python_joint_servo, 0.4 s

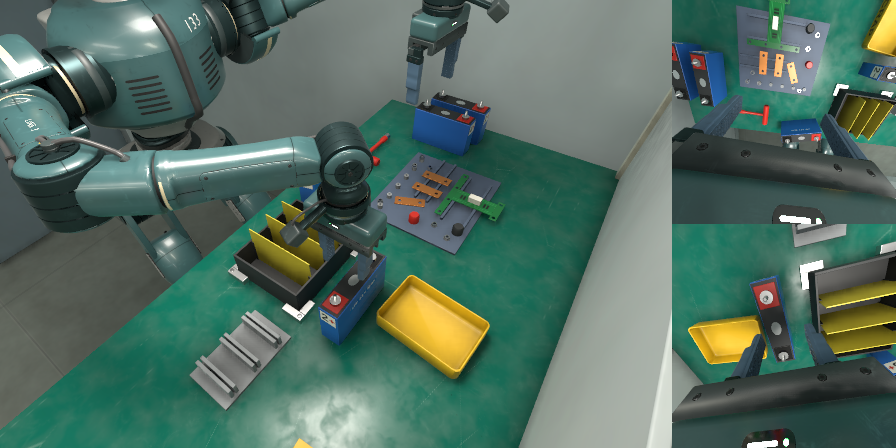R joints 95 11 -96 65 -83 88 -41, 547 -36 939, -1 0 -100, -100 -9 1, 56. L joints 112 51 -92 89 -76 105 -141, 480 290 1080, 0 -1 -100, 0 -100 1, 110. Torso joints 355. Base. Camera 791 -312 1425, -47 49 -73, 76 65 -4
right.servo_j([1.661, 0.189, -1.671, 1.141, -1.449, 1.535, -0.717])
right.gripper.move(0.056)
left.servo_j([1.949, 0.898, -1.609, 1.554, -1.327, 1.831, -2.455])
left.gripper.move(0.110)
torso.move(0.355)
base.move(0.000, 0.000, 0.000)

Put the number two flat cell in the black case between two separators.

right.servo_j([1.650, 0.153, -1.674, 1.064, -1.455, 1.531, -0.759])
left.servo_j([1.949, 0.898, -1.609, 1.553, -1.327, 1.830, -2.456])
